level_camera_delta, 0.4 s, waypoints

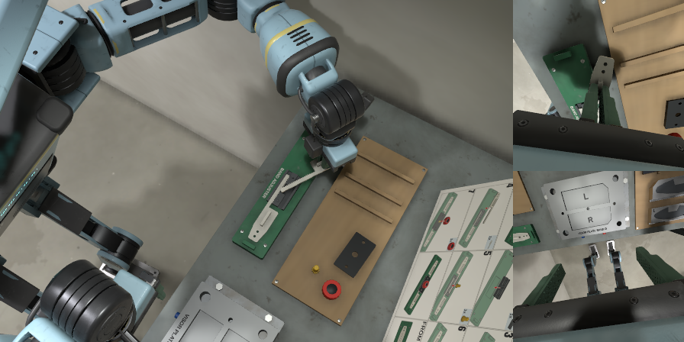R -196 787 107, 0 100 0, -49 0 -87, 110. L 105 989 461, -1 100 1, 47 1 -88, 5. Base. Camera 1044, -3 91 41, 100 3 0

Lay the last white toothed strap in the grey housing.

R500500500 L469510516500444500496 B500500500
